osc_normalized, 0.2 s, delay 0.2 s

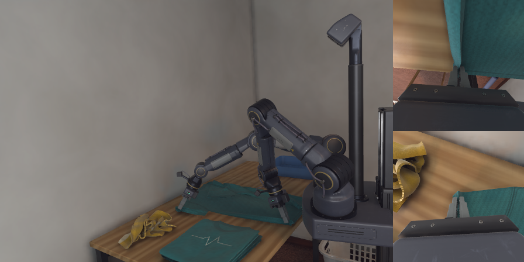R 774 -5 797, 52 15 -84, 24 -97 -2, 5. L 250 4 782, -33 9 -94, -24 -97 -1, 4. Base. Camera 88 1336 1404, 38 -91 -15, -92 -38 -8

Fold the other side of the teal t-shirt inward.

[-0.013, -0.052, 0.141, 0.036, 0.030, -0.072, 0.88, -0.006, -0.017, 0.048, 0.023, 0.014, 0.000, 0.90, 0.000, 0.000, 0.000]
